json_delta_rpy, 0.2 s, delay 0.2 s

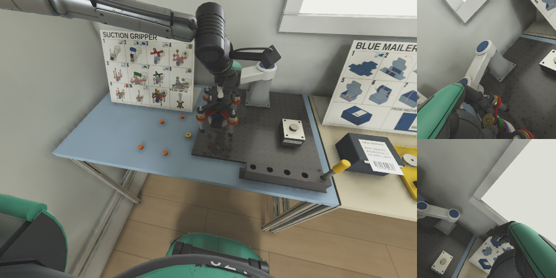R 478 -214 498, 0 0 -100, 100 0 0, 96, tips 15 -12 123, 21 106 124, 4 106 125, -13 107 122, -28 104 102. L 518 36 189, 0 1 -100, -98 22 0, 16, tips 17 -31 124, 24 -62 126, 6 -62 125, -10 -40 58, -21 -40 53. Base. Head 11 45. Camera 139 15 481, 59 14 -80, 19 -98 -3

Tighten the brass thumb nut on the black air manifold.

{"left": {"position": {"x": 0.3, "y": -0.3, "z": 0.2}, "rotation": {"roll": -0.1, "pitch": -0.2, "yaw": -17.9}, "grip": 0.02, "thumb": {"thumb_x": -1.3, "thumb_y": -0.1, "thumb_z": -0.2}, "middle": {"middle_x": 0.1, "middle_y": 1.0, "middle_z": -0.8}, "little": {"little_x": -0.2, "little_y": -0.4, "little_z": -0.9}}}
